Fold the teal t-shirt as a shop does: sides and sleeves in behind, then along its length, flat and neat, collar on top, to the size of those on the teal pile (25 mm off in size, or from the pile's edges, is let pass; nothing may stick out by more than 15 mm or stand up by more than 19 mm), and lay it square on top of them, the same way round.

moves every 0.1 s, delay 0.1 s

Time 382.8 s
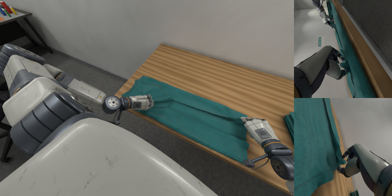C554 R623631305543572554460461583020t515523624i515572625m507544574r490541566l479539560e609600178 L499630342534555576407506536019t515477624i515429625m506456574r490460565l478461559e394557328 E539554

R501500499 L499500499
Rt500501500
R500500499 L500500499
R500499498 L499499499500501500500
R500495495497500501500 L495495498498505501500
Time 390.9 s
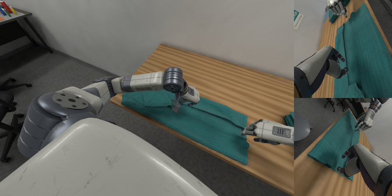C554 R611622287511598519413500549021t515521625i515572625m507544574r490541566l479539560e623580188 L553620328502597522401500512005t516468623i517440623m506456572r490460564l479461559e453600340 E539554

R495499490e500493489 L541498493499504500500
R494498491 L541498494499504500500
R494499491 L541499493499504500500
R494499490500499500500 L542499493499504500500
R495499491501499500500 L542498493499504499500
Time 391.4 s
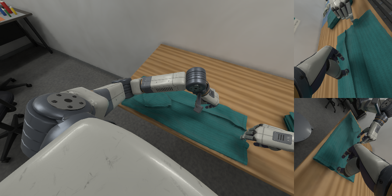C554 R608621282512597520412500548021t515521625i515572625m507544574r490541566l479539560e623578182 L574619325503598520402499519022t515479624i516428625m506456574r490460566l479461560e474600338 E539554

R495500492 L541498494499504499500
R495501493 L540499494499504500500
R497503495 L541498493499504500500
R498504497 L542498493499504500500
R499505498 L541499493499504499500
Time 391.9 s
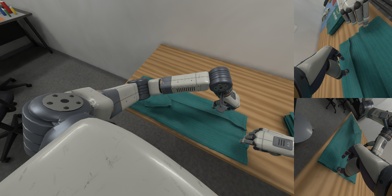C554 R606622279511597521412500548021t515521625i515572625m507544574r490541566l479539560e622577179 L594619321504598518403499526022t515479624i516428625m506456574r490460566l479461560e493596334 E539554

R498506499 L540499494499504499500
R498506500 L537501494499504500500
R498506500 L533503493499503500500
R499506499 L527507492e521490490
R499507499 L521510492500501499500e515489495
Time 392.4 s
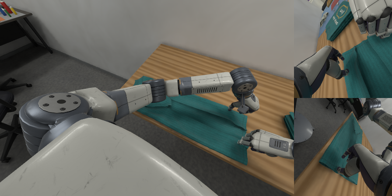C554 R605625279511597521412500548021t515521625i515572625m507544574r490541566l479539560e622578179 L612620318505599516405499531022t515479624i516428625m506456574r490460566l479461560e508590327 E539554

R499506499 L517512493e511489498
R499506499 L514513493e510489498
R499506499 L514514493e510490497
R499506499 L513514493e511490496
R498506499 L513514493e511490495
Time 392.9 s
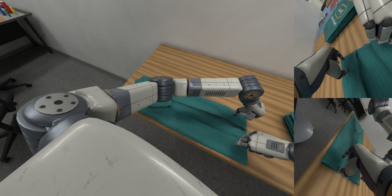C554 R605628278511597521412500548021t515521625i515572625m507544574r490541566l479539560e621579178 L620626314505599516405500532022t515479624i516428625m506456574r490460566l479461560e514584325 E539554

R498505500 L511512493e510491495
R499503500
L502502499
hold
hold
R499504500 L500503500
